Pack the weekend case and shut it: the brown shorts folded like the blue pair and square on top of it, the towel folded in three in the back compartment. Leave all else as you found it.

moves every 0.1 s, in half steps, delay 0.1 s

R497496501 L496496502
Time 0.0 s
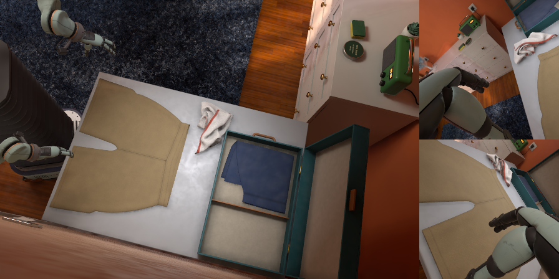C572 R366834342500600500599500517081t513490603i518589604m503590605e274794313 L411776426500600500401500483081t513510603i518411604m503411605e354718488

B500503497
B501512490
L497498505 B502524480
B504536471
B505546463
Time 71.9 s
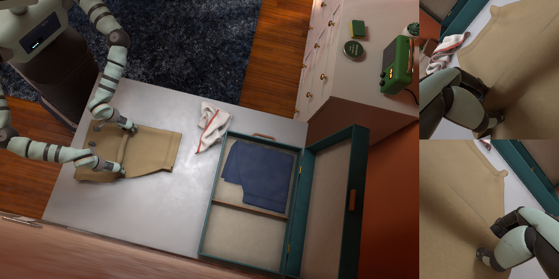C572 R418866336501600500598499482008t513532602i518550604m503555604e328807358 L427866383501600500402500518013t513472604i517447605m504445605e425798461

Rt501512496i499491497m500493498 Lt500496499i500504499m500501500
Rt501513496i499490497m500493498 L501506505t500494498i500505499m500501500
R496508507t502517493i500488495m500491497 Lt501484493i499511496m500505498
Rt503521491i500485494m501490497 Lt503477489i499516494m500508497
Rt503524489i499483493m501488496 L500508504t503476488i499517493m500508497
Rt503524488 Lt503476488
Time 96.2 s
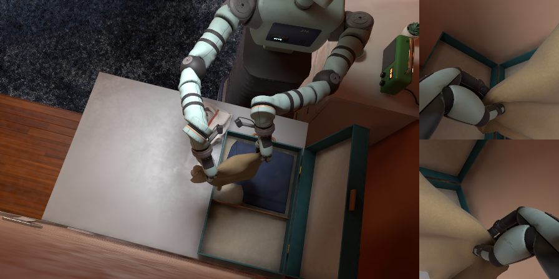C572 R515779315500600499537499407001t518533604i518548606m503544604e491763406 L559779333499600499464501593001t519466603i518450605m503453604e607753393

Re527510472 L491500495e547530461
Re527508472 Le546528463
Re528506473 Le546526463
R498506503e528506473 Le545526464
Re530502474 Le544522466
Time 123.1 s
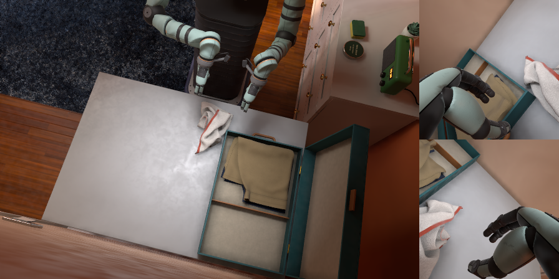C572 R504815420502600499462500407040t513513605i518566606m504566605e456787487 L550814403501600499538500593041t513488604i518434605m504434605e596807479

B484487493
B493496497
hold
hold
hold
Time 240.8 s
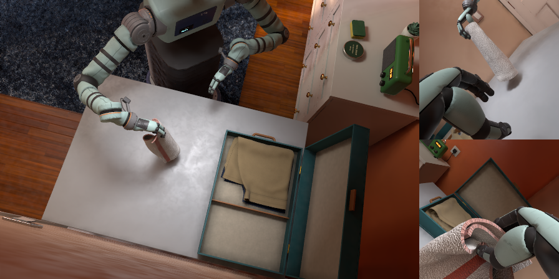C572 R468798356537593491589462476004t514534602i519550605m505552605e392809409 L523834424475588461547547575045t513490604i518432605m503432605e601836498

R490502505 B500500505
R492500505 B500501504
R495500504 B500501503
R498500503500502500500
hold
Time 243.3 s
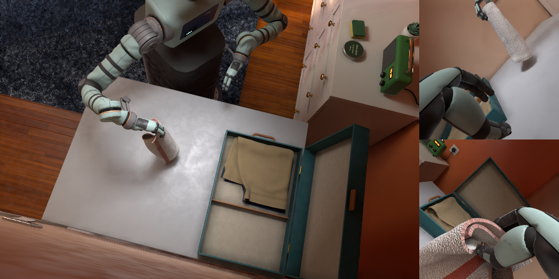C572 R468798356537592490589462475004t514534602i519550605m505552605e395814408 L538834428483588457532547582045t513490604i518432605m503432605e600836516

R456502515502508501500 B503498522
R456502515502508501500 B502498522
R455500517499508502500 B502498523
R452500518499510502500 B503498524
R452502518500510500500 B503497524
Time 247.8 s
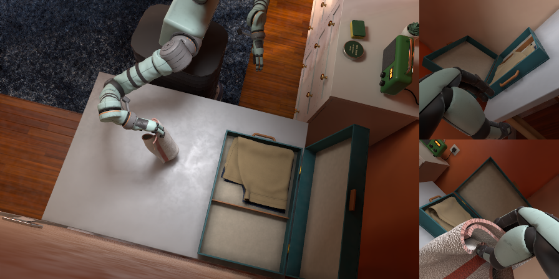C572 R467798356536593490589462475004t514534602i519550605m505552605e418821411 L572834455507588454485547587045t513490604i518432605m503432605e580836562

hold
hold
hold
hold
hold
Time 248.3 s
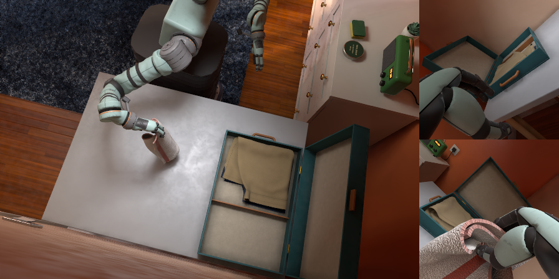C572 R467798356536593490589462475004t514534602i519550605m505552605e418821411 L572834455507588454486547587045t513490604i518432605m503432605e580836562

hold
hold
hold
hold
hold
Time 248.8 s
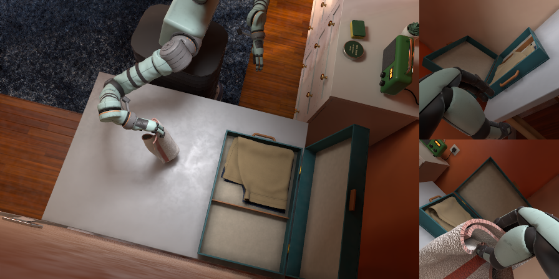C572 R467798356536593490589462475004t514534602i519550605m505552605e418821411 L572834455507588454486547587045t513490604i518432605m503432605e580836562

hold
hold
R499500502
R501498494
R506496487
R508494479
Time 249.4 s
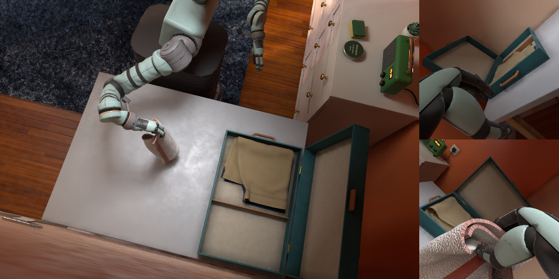C572 R468798355536593490589462475004t514534602i519550605m505552605e418820410 L572834455507588454486547587045t513490604i518432605m503432605e580836562

R509492473
R512490470
R513490468
R512488465
R512488465
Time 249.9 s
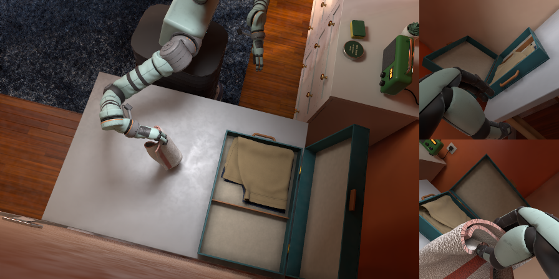C572 R471795347536593491589462476004t514534602i519550605m505552605e419817402 L572834455507588454486547587045t513490604i518432605m503432605e580836562

R514488466e514480457
R515488464
R513490463
R513488463
R515488464
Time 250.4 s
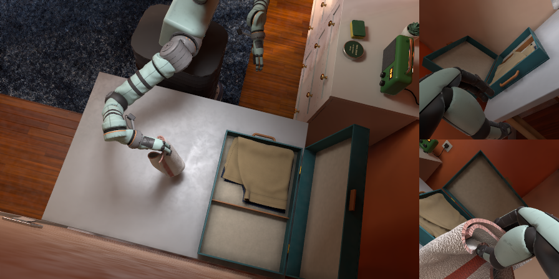C572 R475792336536593491589462476004t514534602i519550605m505552605e423813392 L572834455507588454486547587045t513490604i518432605m503432605e580835562

R514488466498498499500
R514488466
R515490464
R515492464
R516492465
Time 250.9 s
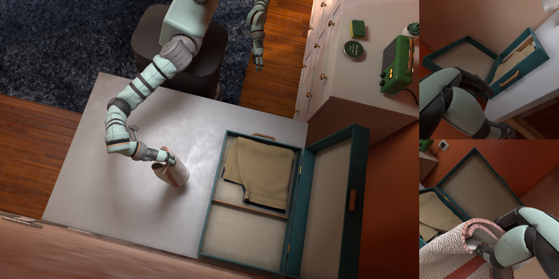C572 R479788325537593491590462477004t514534602i519550605m505552605e428808383 L572834455507588454486547587045t513490604i518432605m503432605e580835562

R519492465
R519494465
R518494467
R518494467
R519494465e529478471
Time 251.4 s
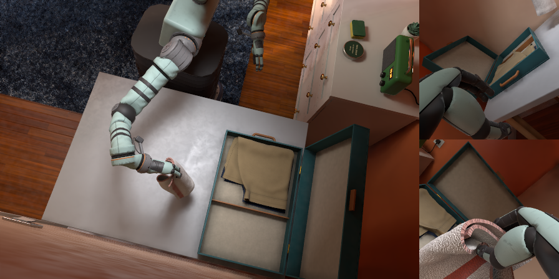C572 R484786315537593491590462477004t514534602i519550605m505552605e434802375 L572834455507588454486547587045t513490604i518432605m503432605e580835562

R519494465e532478470
R519494465
R518494467
R518494467
R519492465
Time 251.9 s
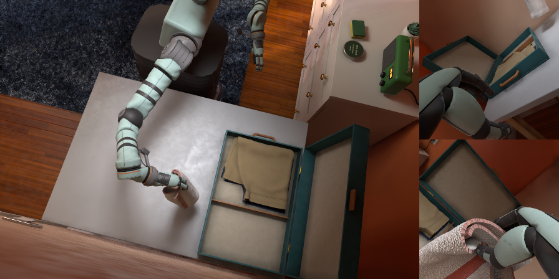C572 R490785304537593491590462477004t514534602i519550605m505552605e441797368 L572834455507588454486547587045t513490604i518432605m503432605e580836562

R519494465
R518494467
R520494468
R520494468
R516494470
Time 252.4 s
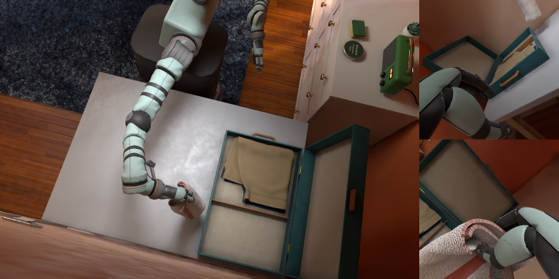C572 R496783293537593491590462477004t514534602i519550605m505552605e450789362 L572834455507588454485547587045t513490604i518432605m503432605e580836562

R513494475
R512496480
R509496485
hold
R499500502
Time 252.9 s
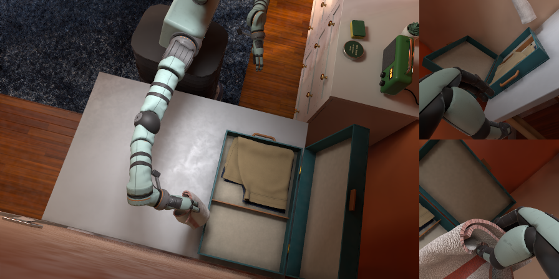C572 R500782286537593491590462477003t514534602i519550605m505552605e459780359 L572834455507588454485547587045t513490604i518432605m503432605e580836562

R498500503
hold
R500500504499500502500
hold
hold
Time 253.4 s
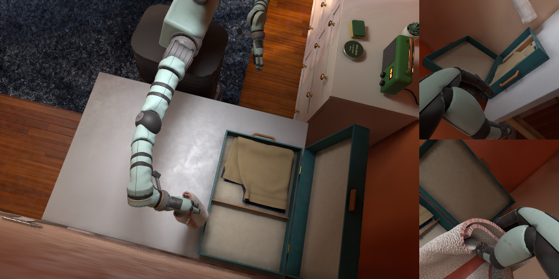C572 R500782285536593490590463477003t514534602i519550605m505552605e460779359 L571834455507588454486547587045t513490604i518432605m503432605e580836562

hold
R499500506
hold
hold
hold
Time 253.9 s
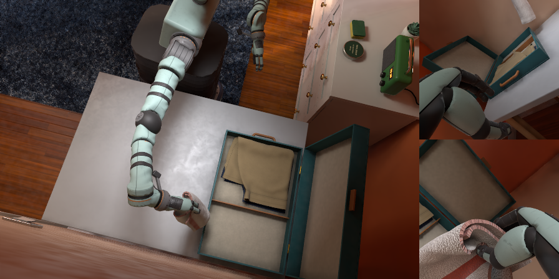C572 R500782285536593490590463477004t514534602i519550605m505552605e460779359 L572834455507588454486547587045t513490604i518432605m503432605e580836562

hold
hold
hold
hold
hold
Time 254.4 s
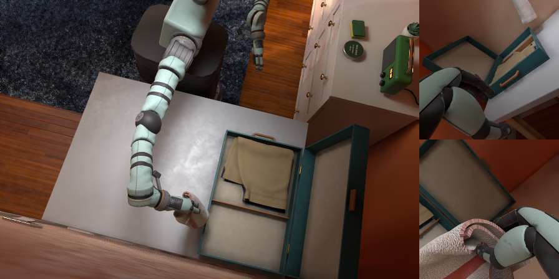C572 R500782285536593490590463477003t514534602i519550605m505552605e460779359 L572834455507588454486547587045t513490604i518432605m503432605e580836562

hold
hold
hold
hold
hold
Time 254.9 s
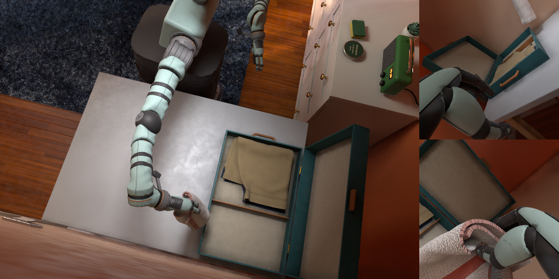C572 R500782285536593490590463477004t514534602i519550605m505552605e460779359 L572834455507588454486547587045t513490604i518432605m503432605e580836562

hold
hold
hold
hold
hold
hold
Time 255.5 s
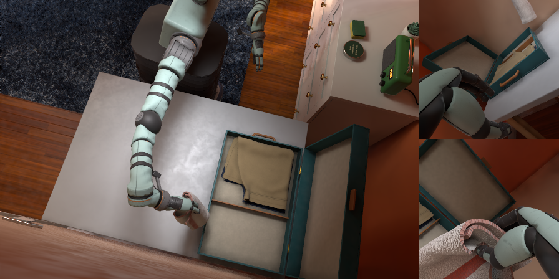C572 R500782285536593490590463477004t514534602i519550605m505552605e460779359 L572834455507588454486547587045t513490604i518432605m503432605e580836562

hold
hold
hold
hold
hold
hold
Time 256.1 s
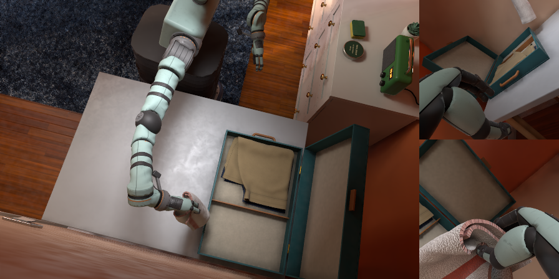C572 R500782285536593490590463477004t514534602i519550605m505552605e460779359 L572834455507588454486547587045t513490604i518432605m503432605e580836562

hold
hold
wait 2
B504500500
B513501500
B525501500
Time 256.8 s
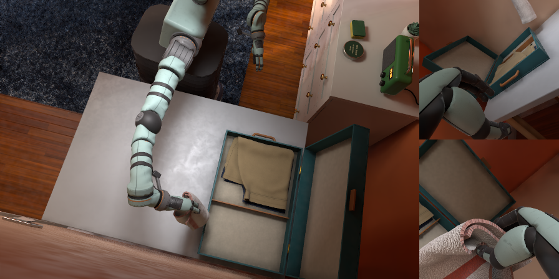C572 R500782285536593490590462477003t514534602i519550605m505552605e463779358 L572834454508588454486547587045t513490604i518432605m503432605e583836562

B536502501
B545503501
B553503501
B558503501
B562503501
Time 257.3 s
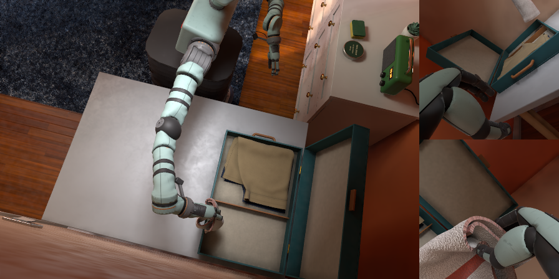C572 R521782279536593490590463477003t514534602i519550605m505552605e481779352 L593834449508588454485547587045t513490604i518432605m503432605e601836556

B563503500
B561503500
B558503501
B553503501
B545503501
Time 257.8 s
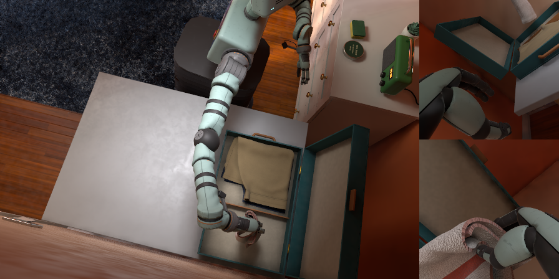C572 R555782270536593490590463477004t514534602i519550605m505552605e514779343 L626835439507589454485547587045t513490604i518432605m503432605e633836547

B534502500
B523500500
R459482529 B511500500
R482470538
R501468533497498489500
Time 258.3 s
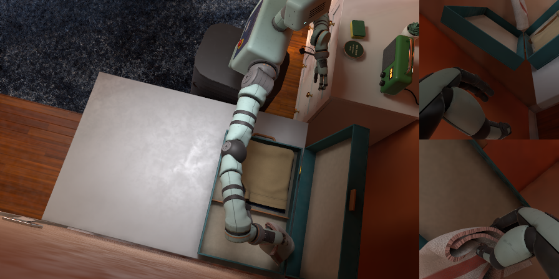C572 R570786262532595492591468476004t514534602i519549605m505551605e527779339 L642834434508588454485547587045t513490604i518432605m503432605e648837542

L498508499
R505484508497498489500
R499486509
hold
R494482517498500492500
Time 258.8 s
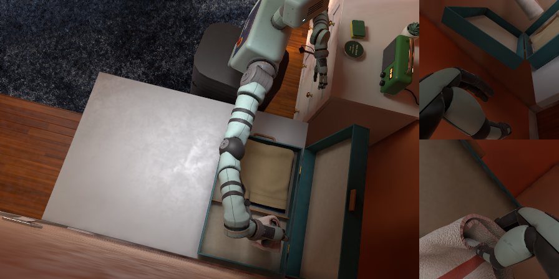C572 R571783264535593492591464477003t514534602i519549605m505551605e527780339 L642834434508588454485547587045t513490604i518432605m503432605e648837542

hold
R498484515
R497490512499500495500 L496500502500500500500
L496498502
R496490514
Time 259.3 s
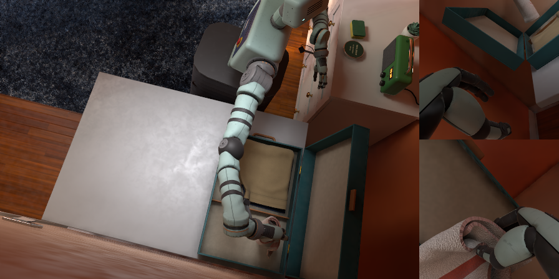C572 R571782265535593491590464476003t514534602i519549605m505551605e526780339 L642834435508588453484547587045t513490604i518432605m503432605e648837542

hold
hold
hold
hold
hold
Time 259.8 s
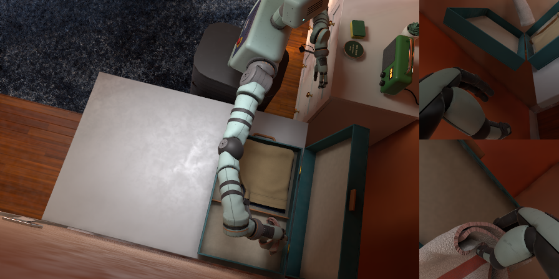C572 R571782265535593491590464476003t514534602i519549605m505551605e526781339 L642833435508588453484547587045t513490604i518432605m503432605e648837542

hold
hold
hold
hold
hold
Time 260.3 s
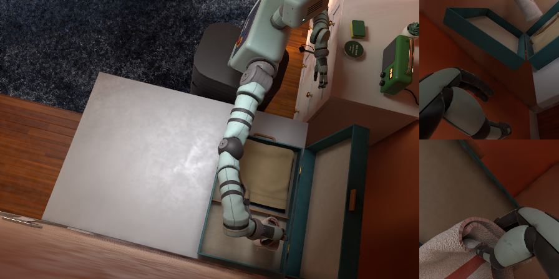C572 R571782265535593491590464476003t514534602i519549605m505551605e526781339 L642833435508588453484547587045t513490604i518432605m503432605e648837542

hold
hold
hold
hold
hold
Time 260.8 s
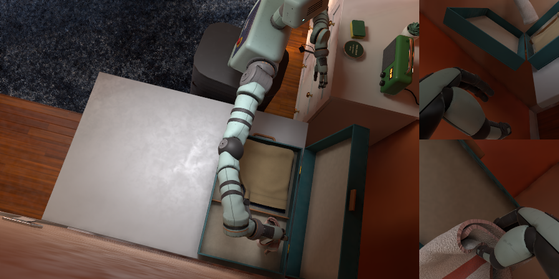C572 R571783265535593491590464476003t514534602i519549605m505551605e526781339 L642833435508588453484547587045t513490604i518432605m503432605e648837542

hold
hold
hold
hold
hold
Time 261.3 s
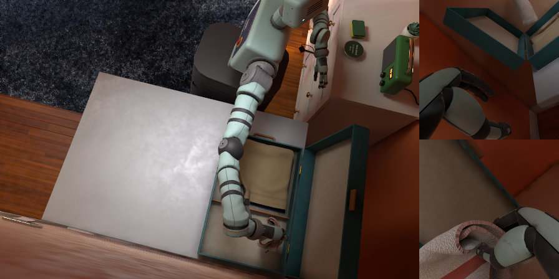C572 R571783265535593491590464476003t514534602i519549605m505551605e526781339 L642833435508588453484547587045t513490604i518432605m503432605e648837542

hold
hold
hold
hold
hold
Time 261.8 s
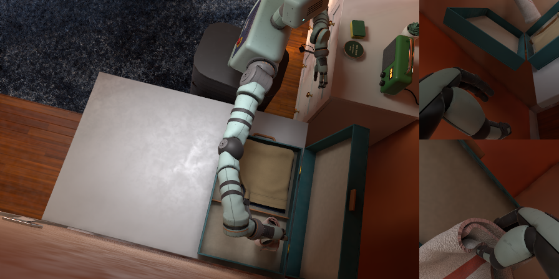C572 R571783265535593491590464476003t514534602i519549605m505551605e526781339 L642833435508588453484547587045t513490604i518432605m503432605e648837542

hold
hold
hold
hold
hold
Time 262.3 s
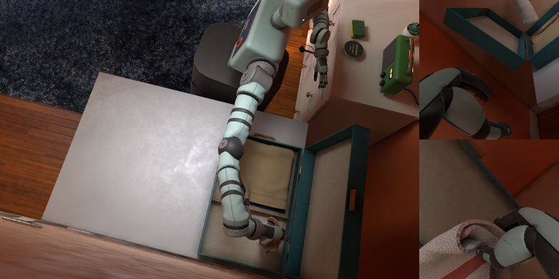C572 R571783265535593491590464476003t514534602i519549605m505551605e526781339 L642833435508588453484547587045t513490604i518432605m503432605e648837542

hold
hold
hold
hold
hold
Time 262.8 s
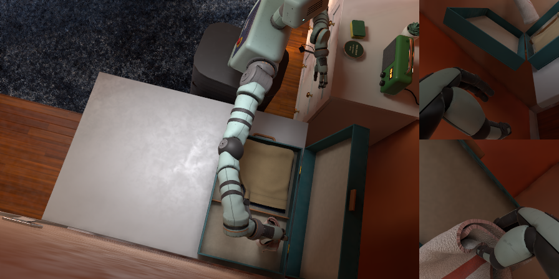C572 R571783265535593491590464476003t514534602i519549605m505551605e526781339 L642833435508588453484547587045t513490604i518432605m503432605e648837542

hold
hold
hold
hold
hold
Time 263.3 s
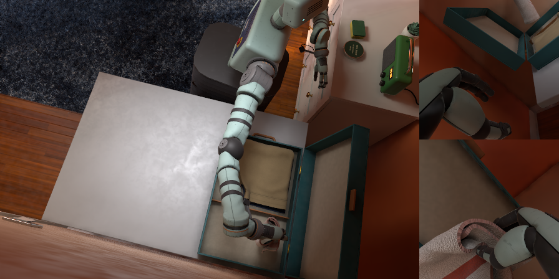C572 R571783265535593491590464476003t514534602i519549605m505551605e526781339 L642833435508588453484547587045t513490604i518432605m503432605e648837542

hold
hold
R496488514
hold
hold
